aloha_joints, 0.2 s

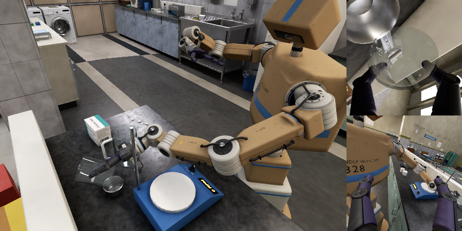R joints 80 32 -46 78 -84 62 117, 348 -88 338, -49 87 -7, 84 49 23, 126, tips 0 -74 146, 0 74 147. L joints 66 26 -78 59 17 -67 -50, 697 410 110, 76 59 -28, -35 73 59, 74, tips 0 46 145, 0 -45 146. Torso joints 482. Camera 373 859 659, 11 -83 -55, -99 -14 1
[1.145, 0.455, -1.355, 1.028, 0.299, -1.168, -0.872, 0.59, 0.000, 0.046, 0.145, 0.000, -0.045, 0.146, 1.400, 0.551, -0.799, 1.355, -1.458, 1.083, 2.033, 1.00, 0.000, -0.074, 0.146, 0.000, 0.074, 0.147, 0.482]

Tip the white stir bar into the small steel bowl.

[1.154, 0.458, -1.450, 1.032, 0.396, -1.180, -0.847, 0.47, 0.000, 0.015, 0.140, 0.000, -0.002, 0.135, 1.400, 0.551, -0.799, 1.355, -1.458, 1.083, 2.034, 1.00, 0.000, -0.074, 0.146, 0.000, 0.074, 0.147, 0.482]
